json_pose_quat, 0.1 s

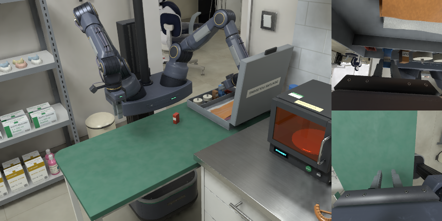R 378 -354 160, 0 0 -100, -100 -1 0, 27. L 310 306 68, -82 -3 -58, 3 -100 0, 19. Base. Camera 1493 -766 804, -76 44 -48, 53 84 -6
{"right": {"position": [0.378, -0.354, 0.160], "rotation": [0.002, -0.709, 0.705, -0.001], "gripper": 0.027}, "left": {"position": [0.310, 0.306, 0.068], "rotation": [0.007, 0.888, 0.015, -0.460], "gripper": 0.019}, "base": [0.000, 0.000, 0.000]}

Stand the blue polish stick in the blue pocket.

{"left": {"position": [0.310, 0.306, 0.064], "rotation": [0.004, 0.887, 0.016, -0.462], "gripper": 0.000}}
